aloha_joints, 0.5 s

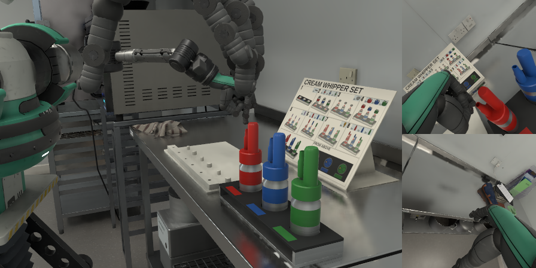R joints 122 96 -74 121 -91 101 -146, 339 -403 398, -1 0 -100, 98 -19 -1, 96, tips 15 -12 123, 21 106 124, 4 106 125, -13 107 122, -28 104 102. L joints 96 73 -92 124 47 -64 66, 510 252 217, 24 2 -97, -97 -7 -24, 0, tips 21 -44 80, 18 -45 124, 6 -44 74, -10 -40 66, -22 -39 60. Torso joints 347. Base. Camera 351 -692 426, 5 97 -25, 100 -6 -3
[1.669, 1.282, -1.598, 2.172, 0.819, -1.123, 1.146, 0.00, 0.021, -0.044, 0.080, 0.018, -0.045, 0.124, 0.006, -0.044, 0.074, -0.010, -0.040, 0.066, -0.022, -0.039, 0.060, 2.124, 1.668, -1.296, 2.117, -1.583, 1.755, -2.550, 1.00, 0.015, -0.012, 0.123, 0.021, 0.106, 0.124, 0.004, 0.106, 0.125, -0.013, 0.107, 0.122, -0.028, 0.104, 0.102, 0.347, 0.000, 0.000, 0.000]

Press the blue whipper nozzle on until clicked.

[1.765, 1.018, -1.597, 2.068, 0.871, -1.267, 1.237, 0.00, 0.022, -0.044, 0.081, 0.018, -0.047, 0.124, 0.006, -0.044, 0.074, -0.010, -0.040, 0.067, -0.022, -0.039, 0.060, 2.125, 1.666, -1.294, 2.115, -1.582, 1.757, -2.550, 1.00, 0.015, -0.012, 0.123, 0.021, 0.106, 0.124, 0.004, 0.106, 0.125, -0.013, 0.107, 0.122, -0.028, 0.104, 0.102, 0.346, 0.000, 0.000, 0.000]
